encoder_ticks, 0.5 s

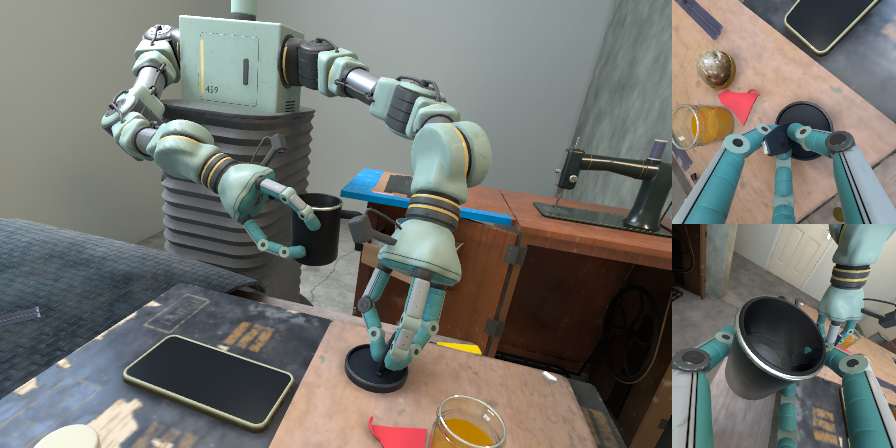R joints 60 -18 -66 51 100 -41 54, 521 373 94, 8 93 -37, 100 -9 0, 67, tips 0 -62 150, 23 20 149, -25 21 149. L joints 72 51 -73 45 -106 65 -139, 674 528 32, 50 -9 -86, -32 -94 -8, 5, tips 0 13 147, 8 -5 147, -8 -5 148. Torso joints 247. Camera 1041 531 305, -92 -21 -34, -25 96 10
2730,1847,1299,2623,3186,1580,2666,67,0,-62,150,23,20,149,-25,21,149,2870,2630,1215,2559,838,2783,465,5,0,13,147,8,-5,147,-8,-5,148,247

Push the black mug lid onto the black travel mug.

2730,1847,1299,2625,3185,1580,2669,52,0,-31,150,14,2,143,-14,2,144,2887,2642,1207,2584,825,2798,481,35,0,-18,126,-26,15,115,26,15,115,247
